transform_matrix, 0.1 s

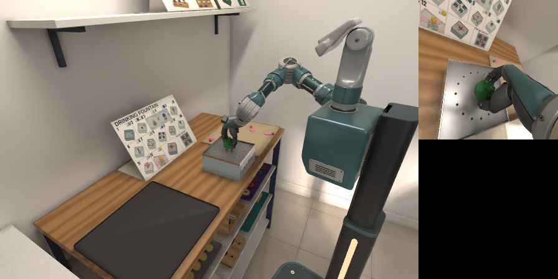R 479 18 1011, 0 0 -100, 96 -29 0, 52, tips 18 14 125, 24 81 126, 5 81 125, -10 41 62, -21 40 56. Base. Camera -128 785 1565, 61 -63 -48, -73 -68 -3
matrix: 0.290 0.957 -0.002 0.479 0.957 -0.290 0.000 0.018 -0.001 -0.002 -1.000 1.011; gripper: 0.052; thumb: 0.018 0.014 0.125; index: 0.024 0.081 0.126; middle: 0.005 0.081 0.125; ring: -0.010 0.041 0.062; little: -0.021 0.040 0.056
base: 0.000 0.000 0.000

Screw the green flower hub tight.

matrix: 0.287 0.958 0.002 0.479 0.958 -0.287 0.003 0.020 0.004 0.001 -1.000 1.012; gripper: 0.036; thumb: 0.014 0.030 0.122; index: 0.023 0.072 0.125; middle: 0.006 0.073 0.124; ring: -0.010 0.041 0.059; little: -0.021 0.040 0.054
base: 0.000 0.000 0.001
